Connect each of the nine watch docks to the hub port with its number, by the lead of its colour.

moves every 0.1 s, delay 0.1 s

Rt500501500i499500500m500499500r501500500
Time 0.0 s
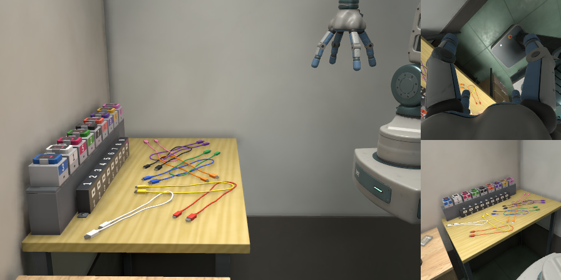C516 R605535598500600500512500401160t500407658i593500658m500593658r407500658e646479541

R500501500500502500500t500512500i488500500m500488500r512500500
R499504500499504500500
R498508499499508500500t500511500i489500500m500489500r511500500e496501497
R496511498498512499500t500510499i490500499m500490499r510500499e495501498
R493512496498515499500t500511500i489500500m500489500r511500500
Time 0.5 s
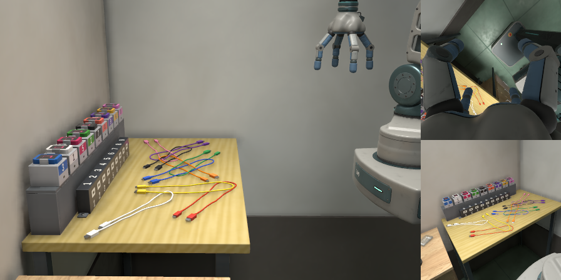C516 R604539598500600498501498400139t500421658i580500658m500580658r420500658e645480541

R491512495497517499500t500511500i489500500m500489500r511500500
R490512494497519499500t500512500i489500500m500489500r511500500
R488512493497519499500t500511500i489500500m500489500r511500500
R487511493497519500500t500511500i489500500m500489500r511500500
R487511492497519500500t500512500i489500500m500489500r511500500
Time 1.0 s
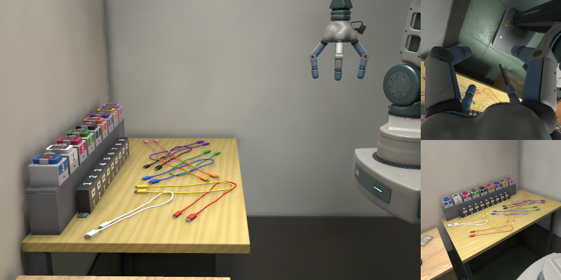C516 R599545595501600493468493406105t500439658i564500658m500564658r436500658e642479543

R487511492497519500500t500512500i489500500m500489500r511500500
R486510491497519500500t500512500i489500500m500489500r511500500
R486510491497519500500t500512500i488500500m500488500r512500500
R485510491496519500500t500512500i488500500m500488500r512500500
R485509490496519500500t500513500i487500500m500487500r513500500
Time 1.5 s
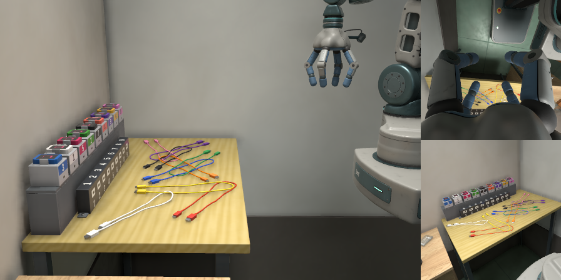C516 R591550590498599488437489423071t500457658i548500658m500547658r453500658e638479545

R484508490497519501500t500513500i487500500m500487500r513500500e497500505
R484508490497520501500t500513500i487500500m500487500r513500500
R485508490497520501500t500513500i487500500m500487500r513500500
R484508490497519501500t500511499i487500499m500487499r513500499
R484508490497519501500t500506499i487500499m500487499r513500499
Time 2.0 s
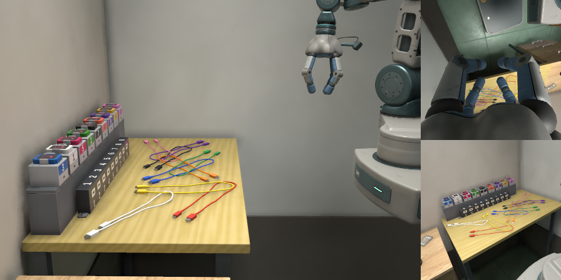C516 R583554584492598484414485451033t500477658i529500658m500529658r471500658e636479546

R485508490496519501500t500504499i494500498m500494498r506500498
R484508489496519501500t500511495i485500493m500485493r515500493
R484507489497519501500t500502499i496500498m500496498r504500498
R484506489497519501500t500507496i486500494m500486494r514500494
R484507489497519501500t500495503i503500504m500503504r497500504
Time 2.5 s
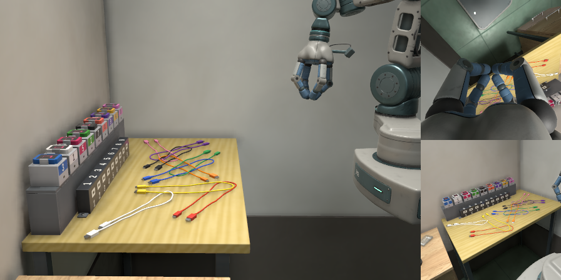C516 R574558578484597482403482485012t500485655i515500654m500515654r485500654e635480545

R484507489497519501500t500502500i498500500m500498500r502500500
R484506489497519501500t500494503i508500504m500508504r492500504
R484506489497519501500t500503499i496500498m500496498r504500498
R484506488497519502500t500496502i504500503m500504503r496500503
R484506488497519502500i503500502m500503502r497500502
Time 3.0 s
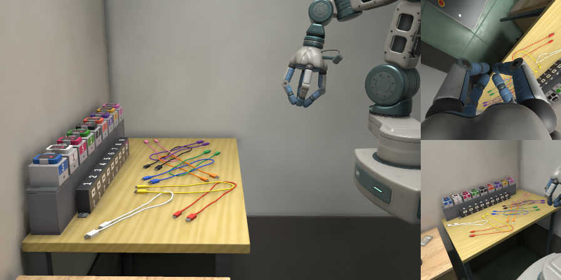C516 R566562572477596484404480520012t500484656i515500655m500515655r485500655e635480543

R484506488497519502500e504501498
R484506489498519502500
R485506489498519502500
R485505488497519502500e505502502
R484505488497520502500e506501508
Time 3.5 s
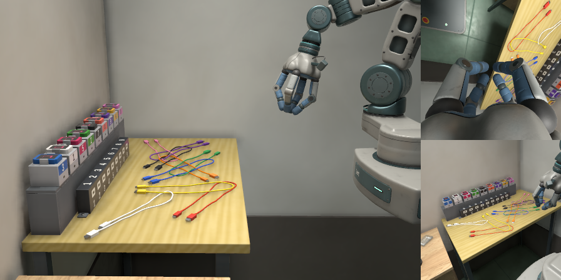C516 R557565566469594489418479553020t500480658i519500657m500519657r481500657e637482542

R485505489497520502500e506500511
R485505488498519502500e504500512
R485505488498519502500e502499513
R485505489498519502500e499498513
R485505489498519502500e496498513
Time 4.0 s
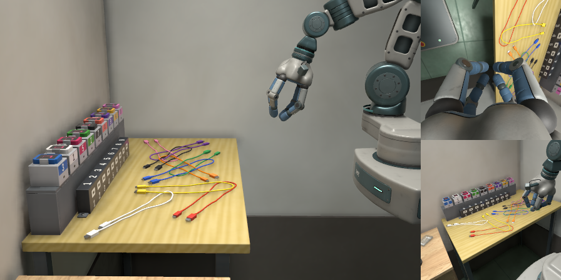C516 R549568560464593497442480579020t500480658i519500657m500519657r481500657e638481549

R486504489498519503500e493496513
R486504489497519503500
R487504489497519503500
R486504489498519502500
R487504490498519502500e483497502
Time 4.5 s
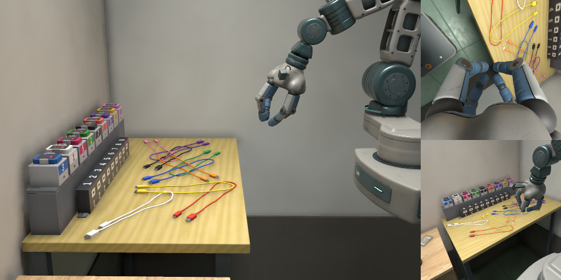C516 R541570554460592506474482595020t500480658i519500657m500519657r481500657e632480554

R488503490498519503500e482496499
R491503491499519503500e484499498
R491502493499517503500e486500499
R494502495499514502500
R496501496499512502500
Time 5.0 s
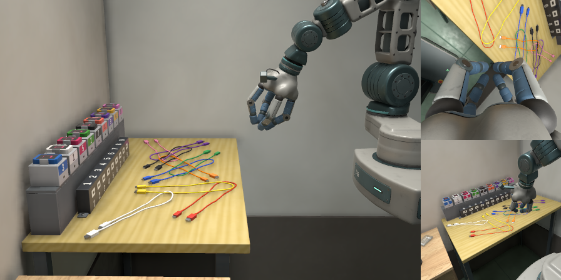C516 R536572551460590517506485599020t500480658i519500657m500519657r481500657e624479553

R498501498499509501500
R499500499499505501500
hold
R500500500500501500500
hold
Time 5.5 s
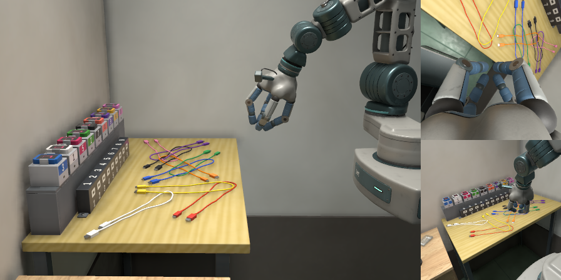C516 R536572550461590519516486598020t500480658i519500657m500519657r481500657e622479552

hold
hold
B499500497
B497500487
B495500474
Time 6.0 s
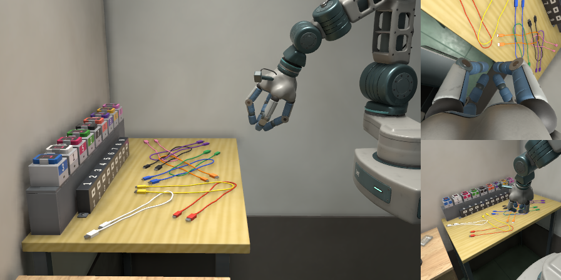C516 R537572551461590520517486598020t500480658i519500657m500519657r481500657e623479553

B492500461
R501500501 B490500451
B488501441
B486501434
B485501429
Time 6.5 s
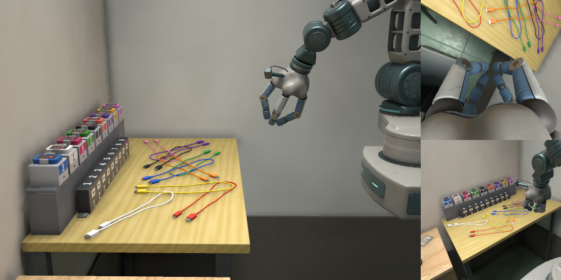C516 R552572571466590527536486592020t500480658i519500657m500519657r481500657e637479555

B484501426
B484501424
B484501425
B485501428
B486501433
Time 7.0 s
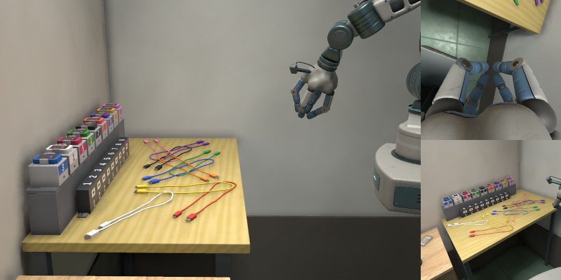C516 R581572592474590536560486579020t500480658i519500657m500519657r481500657e657479553

B487501440
B489501449
B492501460
B494501472
R499500500 B496500484
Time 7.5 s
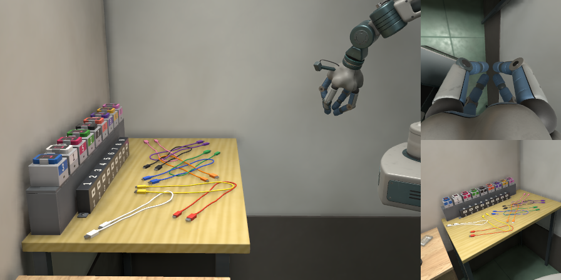C516 R601572601481590540573486567020t500480658i519500657m500519657r481500657e670479549

R499500500 B500500494
B509500496
B521500491
B534500483
B544499477
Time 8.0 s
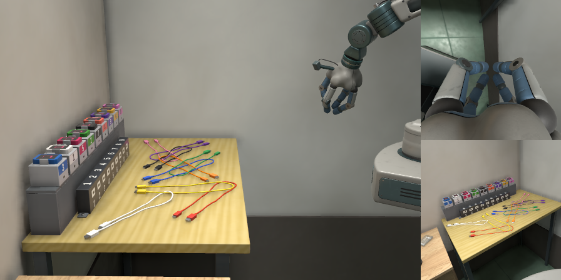C516 R597572607482590540575486564020t500480658i519500657m500519657r481500657e664479553

B552499473
B558499472
B562499471
B564498469
B562498469
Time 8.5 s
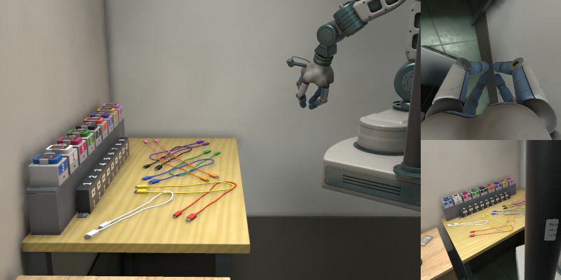C516 R582572631487590542582486556020t500480658i519500657m500519657r481500657e643479570

B558498473
B552499477
B544499481
B533499484
B521500490
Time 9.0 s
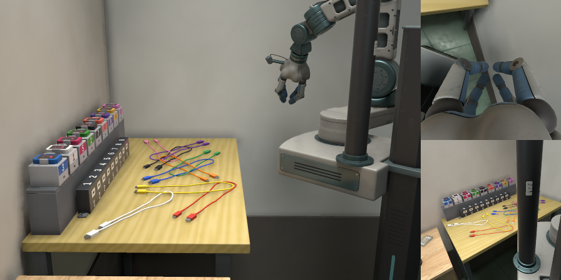C516 R571572653491590543586486548020t500480658i519500657m500519657r481500657e626479586

B509500497
B503500506
B503500516
B506500529
R498500500 B508500541
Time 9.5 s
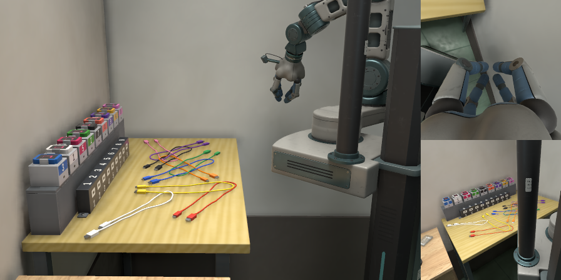C516 R565572654489590542585486551020t500480658i519500657m500519657r481500657e622479590

B510500551
B513501559
R499500500 B515501565
B516501570
B516501574
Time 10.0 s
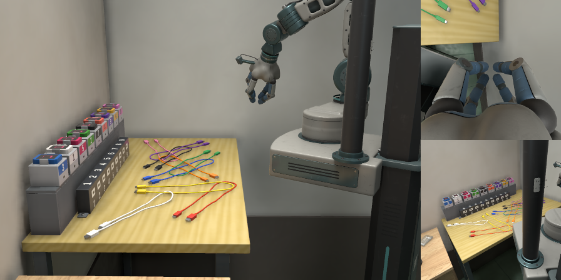C516 R537572647480590539571486569020t500480658i519500657m500519657r481500657e607479598

B517501577
R499500500500499500500 B517501577
B516501575
B515501571
B515501565
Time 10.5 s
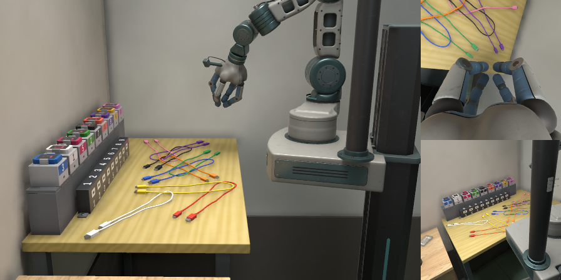C516 R505572629469590531547486587020t500480658i519500657m500519657r481500657e587479602

B513501558
B511501549
R502500500 B509500539
B507500528
B504500517
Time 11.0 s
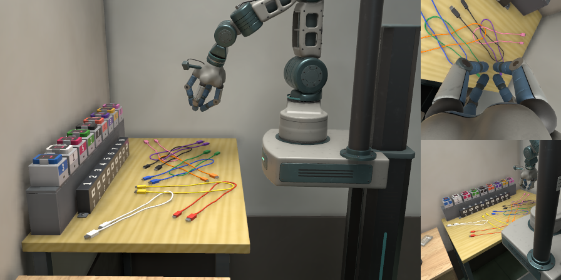C516 R489572615465590526532486594020t500480658i519500657m500519657r481500657e574479602

R501500501500501500500
hold
hold
hold
R497501503500502500500t500498500i503500500m500503500r497500500
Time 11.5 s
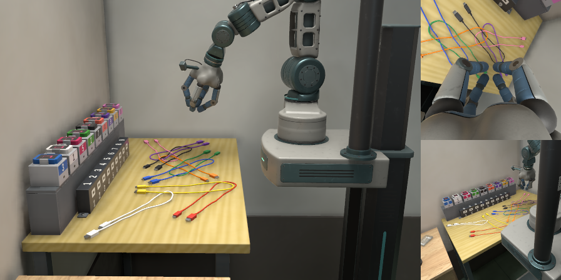C516 R488572614464590525531486594020t500480658i519500657m500519657r481500657e573479602

R493502507500505500500t500496500i504500500m500504500r496500500
R484505514501508501500
R476508522501509501500
R471511529501510501500
R468513533501511501500
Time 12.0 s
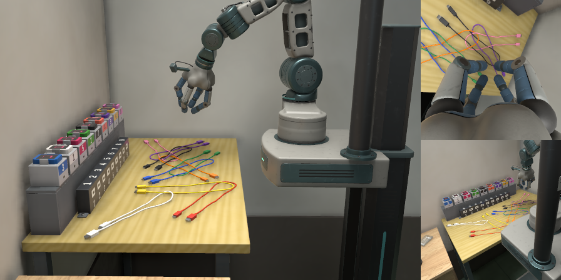C516 R479575623468589531544485588028t500476658i523500657m500523657r477500657e560480602

R467514533501511501500
R466514533501511501500
R466515534501511501500
R467517534502510501500
R467519533502510501500
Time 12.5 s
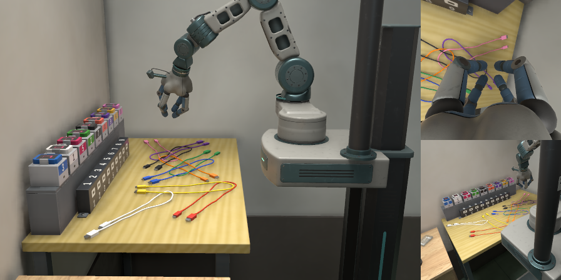C516 R461583641474589538561485578028t500476658i523500657m500523657r477500657e536486605

R468520531502510502500
R471521528501510502500
R475522525501510501500
R481521518501508501500e472523507
R487520512501506501500
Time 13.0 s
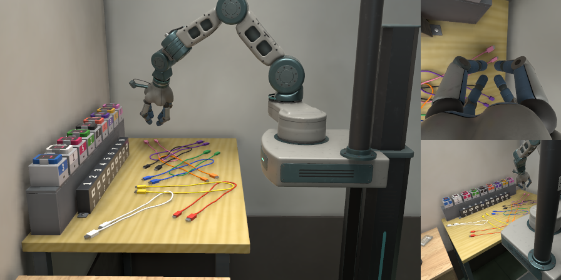C516 R447595654480588543574484566028t500476658i523500657m500523657r477500657e516497609

R494514507501504501500
R497509502501502501500
R499505500
hold
R500500500
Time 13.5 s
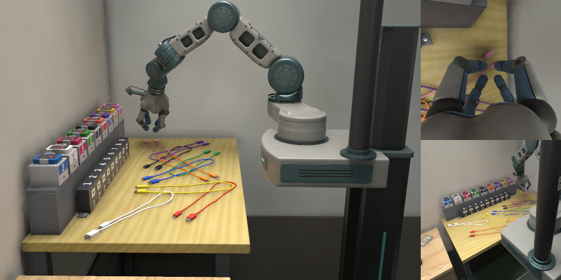C516 R445599656481587545577485562028t500476658i523500657m500523657r477500657e512501610

hold
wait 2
R498502503502500500500
R497505507504500501500
R495510511508500503500
R494514513512500504500
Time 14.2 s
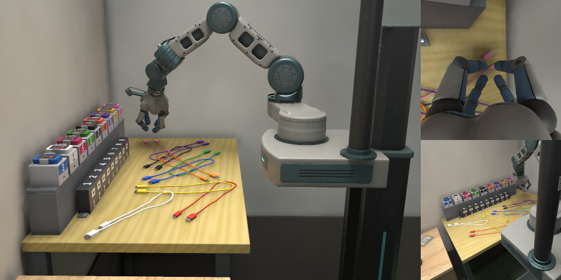C516 R444601658480585548577483562028t500476658i523500657m500523657r477500657e510503610

R493517511513500505500
R494517508512499505500
R497515505509499503500
R498514503506500502500
R498512502
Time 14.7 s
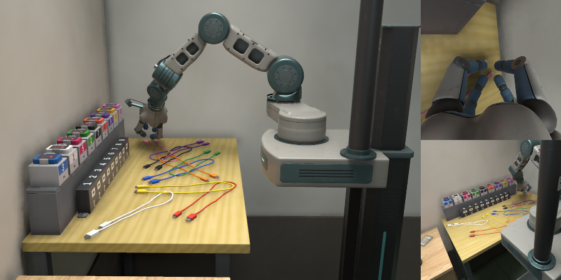C516 R441609663474573563578477558028t500476658i523500657m500523657r477500657e503511607

R499509502
R500506501
R500504500
hold
hold
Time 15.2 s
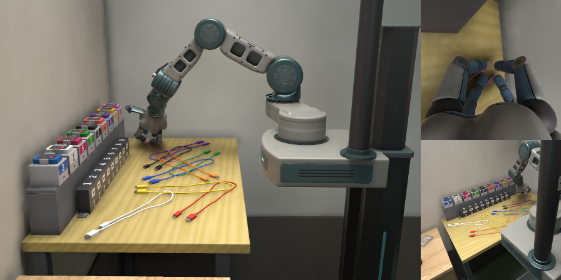C516 R441612664474572564578477558028t500476658i523500657m500523657r477500657e501514607

hold
Rt500505500i495500500m500495500r505500500
R500501499
Rt500505500
Rt500505500i495500500m500495500r505500500
R500501500t500505500i495500500m500495500r505500500
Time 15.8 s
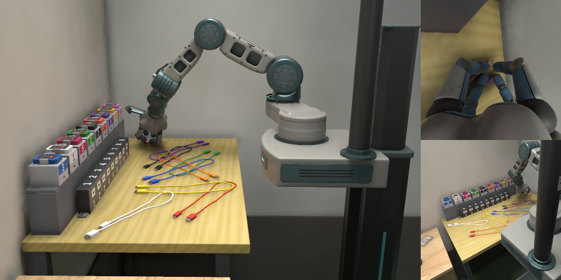C516 R441613664474572564578477558018t500481658i519500657m500519657r481500657e501514607

Rt500503500i495500500m500495500r505500500
Rt500500499i495500500m500495500r506500500
Ri495500500m500495500r506500500
R500501500i495500500m500495500r507500499
Ri495500500m500495500r507500499
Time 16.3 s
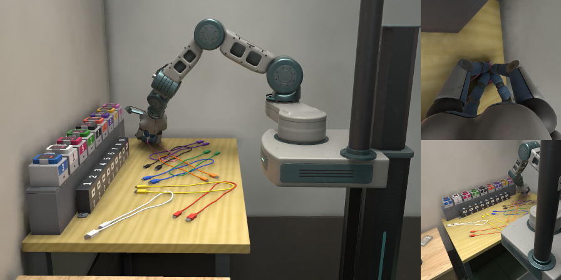C516 R441613664474572564578477558012t500481658i512500658m500512658r487500658e501514607

Ri494500500m500494500r507500499
R500500500t500506498i493500496m500492496r509500496
R500498500t500514492i480500486m500479486r521500486
R500496500t500523487i469500476m500468475r533500475
R500495501t500525485i467500474m500466473r535500473
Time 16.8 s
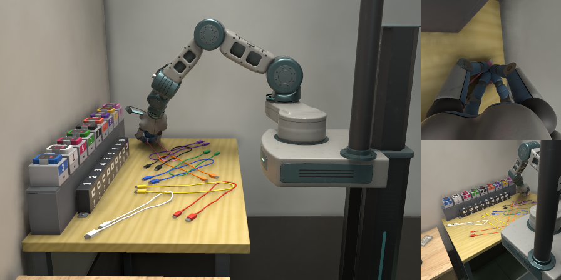C516 R441613664474572564578477558010t500480658i509500657m500510658r490500658e501514607

R500494501r533500474
R500490502i469500476
R499486502
R499484504
R498485505
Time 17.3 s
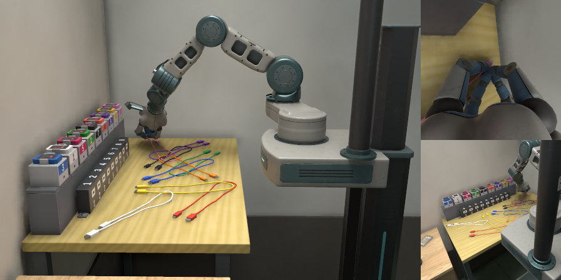C516 R440607664474572564578477558010t500480658i507500656m500510657r491500657e503510607

R498489505
R498492503
hold
hold
R500500501
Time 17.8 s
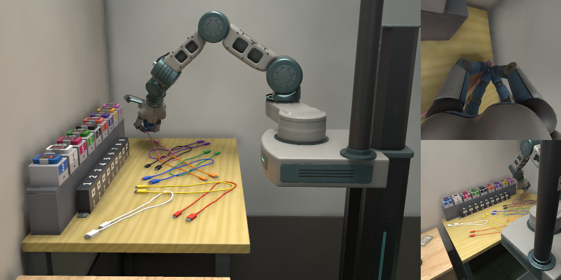C516 R440603666474572564578477558010t500480658i507500656m500510657r492500657e504508608

hold
R500499500
R500495499500498501500
R500491498500495502500
R502486494499491503500
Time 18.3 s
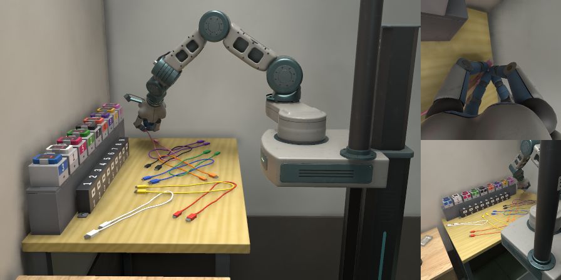C516 R440601666471572563577478560010t500480658i507500656m500510657r492500657e506507608

R502483487499488503500
R503482480498485504500
R503484474497483504500
R505487471497482504500
R505490468497482504500e533486499
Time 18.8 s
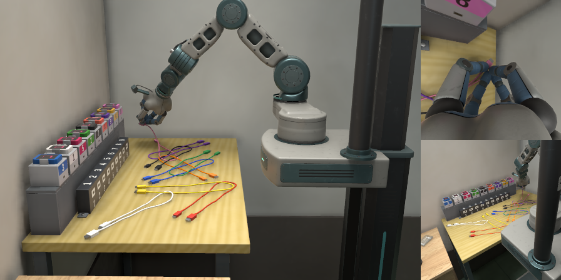C516 R441593655450571550559485580010t500480658i507500656m500510657r492500657e522497608

R505493465496482504500
R505496464496482504500
R504499463495482503500
R504502462495482503500
R504505461495482503500
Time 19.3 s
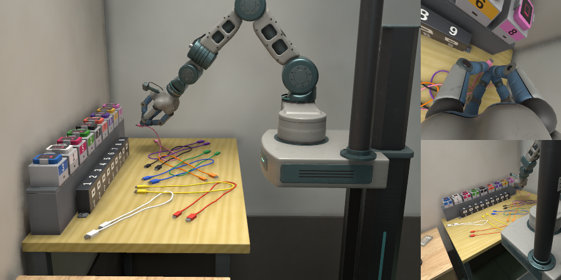C516 R443591635433570526530494595010t500480658i507500656m500510657r492500657e534492608

R503508461495482502500
R501511462495482502500
R501515463494483501500
R499517468495484501500
R496518474496486501500
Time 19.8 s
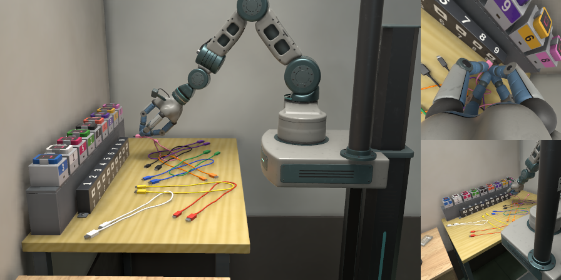C516 R444597614427569498500503600010t500480658i507500656m500510657r492500657e533494611

R493518481497491500500e487515506
R491516488498495500500
R492512494
R494507498499499500500
R497503499
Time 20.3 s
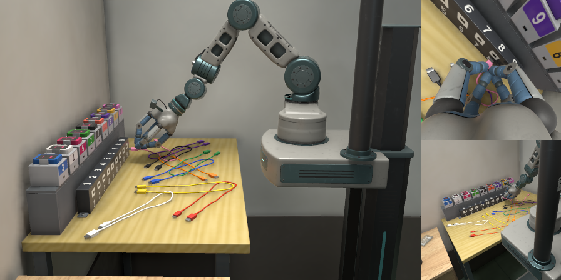C516 R440604608428568489491506599010t500480658i507500656m500510657r492500657e527500612

hold
R500500500
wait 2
R498500500
R495501500
R494501500
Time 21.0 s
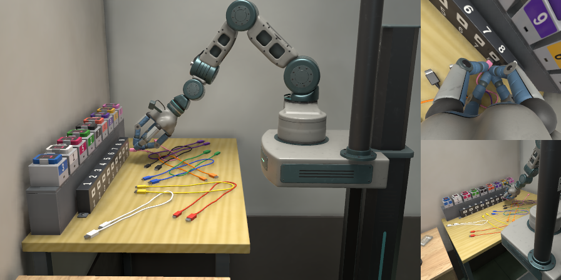C516 R439604608428568489491507599010t500480658i507500656m500510657r492500657e526500612

R495501500
R496500500
R496500500
R496500500
R497500500
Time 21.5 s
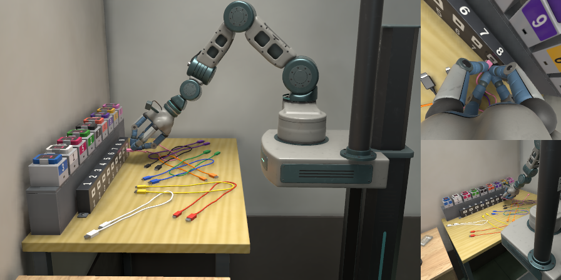C516 R437605608428568489491507599010t500480658i507500656m500510657r492500657e524501612

R497500500
R496500500
hold
hold
R498499500
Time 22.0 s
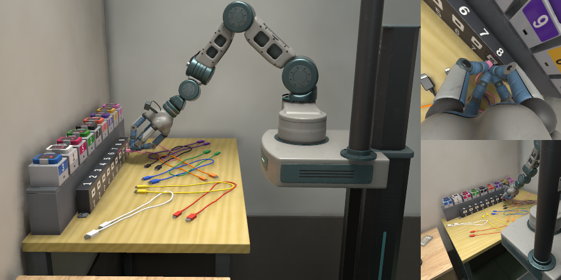C516 R437605608428569489491507599010t500480658i507500656m500510657r492500657e524501612

R501499500
R503500500
R505500499
R506500500
R505500500
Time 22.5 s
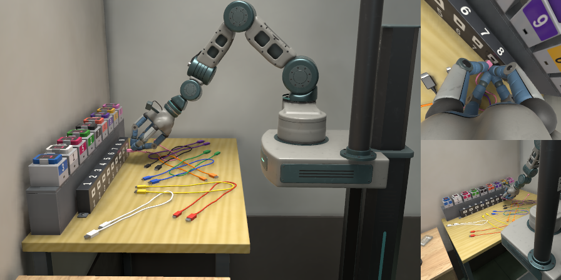C516 R438605608428568489491507599010t500480658i507500656m500510657r492500657e525501612

R503500500
hold
hold
hold
R499499499503499500500
R497499499505498500500
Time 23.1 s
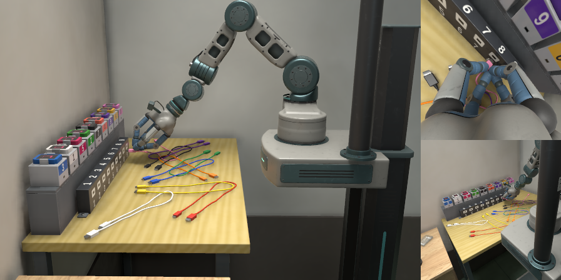C516 R439605608428568489491506599010t500480658i507500656m500510657r492500657e525500612

R496499498506497501500
R496499499506497501500
R497500499504498500500
R497500500
R497500500
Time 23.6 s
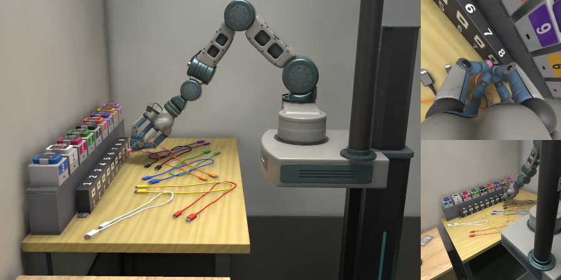C516 R437605607428569492486497599010t500480658i507500656m500510657r492500657e524500610

R497500500
R496500500
R496500500
hold
R497499500
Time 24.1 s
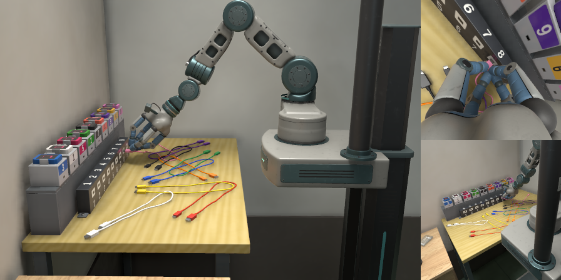C516 R436605607428569492486497599010t500480658i507500656m500510657r492500657e523500610

hold
hold
R496500499
R495500500
R493499500
